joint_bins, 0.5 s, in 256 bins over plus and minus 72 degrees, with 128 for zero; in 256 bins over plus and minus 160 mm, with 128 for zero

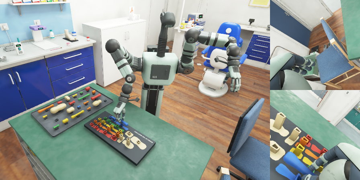R joints 143 28 22 127 48 21 37, 489 -275 69, 17 16 -97, 73 -68 1, 2, tips 13 28 105, 13 49 106, 6 38 53, -9 36 47. L joints 158 -16 -69 106 -70 -25 1, 436 353 318, 0 0 -100, -100 0 0, 81, tips 13 10 103, 18 -89 104, 3 -89 105, -11 -90 102. Torso joints 718. Base. Camera 1265 -235 796, -84 4 -54, 1 100 5

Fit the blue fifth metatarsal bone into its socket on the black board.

126 130 127 128 124 131 123 0 128 128 128 128 128 128 128 128 128 128 128 128 128 128 128 128 128 128 128 255 128 128 128 128 128 128 128 128 128 128 128 128 128 128 128 128
